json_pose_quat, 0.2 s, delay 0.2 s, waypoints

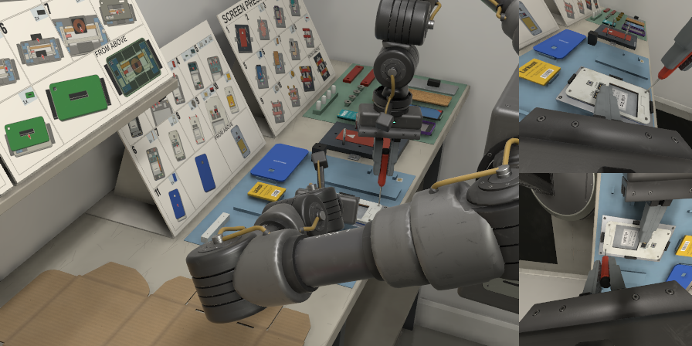R 362 -260 103, 0 0 -100, 92 39 0, 14. L 440 -209 34, 19 -88 -42, -98 -21 0, 0. Base. Camera 17 1048 823, 36 -79 -49, -90 -43 4
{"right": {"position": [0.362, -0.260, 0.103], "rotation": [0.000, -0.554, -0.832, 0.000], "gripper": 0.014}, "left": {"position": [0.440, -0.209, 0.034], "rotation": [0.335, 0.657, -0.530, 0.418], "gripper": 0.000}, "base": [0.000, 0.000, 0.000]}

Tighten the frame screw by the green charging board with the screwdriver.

{"right": {"position": [0.363, -0.260, 0.099], "rotation": [0.002, -0.599, -0.801, 0.000], "gripper": 0.000}, "left": {"position": [0.440, -0.208, 0.028], "rotation": [0.333, 0.663, -0.530, 0.411]}}
